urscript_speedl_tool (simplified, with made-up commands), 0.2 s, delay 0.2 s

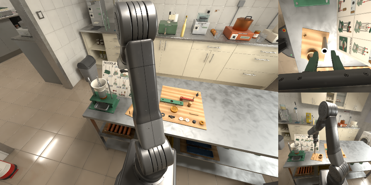R -29 568 605, 0 100 0, 20 0 98, 32. Base. Head 13 45. Camera 762, 0 71 71, 100 0 0

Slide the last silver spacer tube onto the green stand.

speedl(in_tool([-0.002, 0.003, 0.117, 0.02, 0.04, 0.00]), a=5)
rq_move(180)
set_base([0.000, 0.000, 0.00])
set_head([0.00, 0.00])
